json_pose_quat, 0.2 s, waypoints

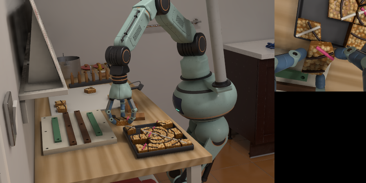R 412 422 933, 0 0 -100, 21 98 0, 53, tips 0 -34 146, 30 18 146, -30 17 146. Base. Camera 566 1704 1418, -16 -95 -28, -98 19 -6
{"arm": {"position": [0.412, 0.422, 0.933], "rotation": [0.002, 0.105, 0.994, -0.001], "gripper": 0.053, "thumb": [0.000, -0.034, 0.146], "index": [0.030, 0.018, 0.146], "middle": [-0.030, 0.017, 0.146]}, "base": [0.000, 0.000, 0.000]}

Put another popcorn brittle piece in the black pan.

{"arm": {"position": [0.374, 0.515, 0.930], "rotation": [0.001, 0.090, 0.996, 0.002], "gripper": 0.038, "thumb": [0.000, -0.032, 0.146], "index": [0.026, 0.016, 0.146], "middle": [-0.027, 0.016, 0.146]}}
